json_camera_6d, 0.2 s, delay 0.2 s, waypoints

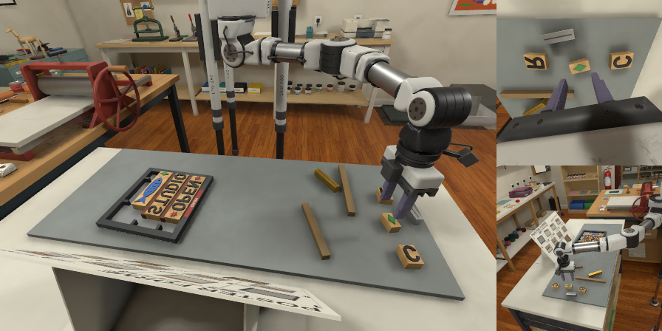R 320 85 518, 3 81 59, 4 59 -81, 45. Base. Camera 469, -4 -81 -59
{"arm": {"position": [0.320, 0.085, 0.518], "rotation": [0.999, -0.052, 0.014, 0.042, 0.588, -0.808], "gripper": 0.045}, "base": [0.000, 0.000, 0.000]}

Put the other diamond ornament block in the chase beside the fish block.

{"arm": {"position": [0.331, 0.099, 0.524], "rotation": [0.997, -0.077, 0.028, 0.068, 0.581, -0.811], "gripper": 0.045}, "base": [0.000, 0.000, 0.000]}
